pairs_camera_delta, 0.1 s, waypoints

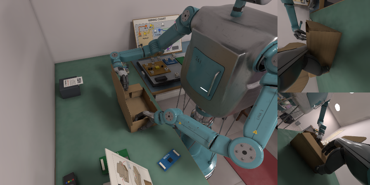R -92 -25 1004, 3 100 9, 40 7 -91, 52, tips 15 13 125, 21 80 125, 4 80 125. L 0 182 846, -62 72 31, 38 62 -69, 15, tips 18 -39 123, 21 -70 124, 4 -68 123. Base. Camera 728, 1 -74 -67

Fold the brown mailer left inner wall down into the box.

R: position x=+0 y=+5 z=+5 rotation rx=+1.3 ry=-0.2 rz=+0.6 grip=-15 thumb thumb_x=+0 thumb_y=+0 thumb_z=+0 index index_x=+0 index_y=-13 index_z=+0 middle middle_x=+0 middle_y=+0 middle_z=+0 | L: position x=+2 y=+5 z=+8 rotation rx=-3.6 ry=-6.3 rz=+9.0 grip=-15 thumb thumb_x=+1 thumb_y=-28 thumb_z=-14 index index_x=-1 index_y=+11 index_z=-3 middle middle_x=+0 middle_y=+2 middle_z=-1 | base forward=+0 left=+0 turn_left=+0.0
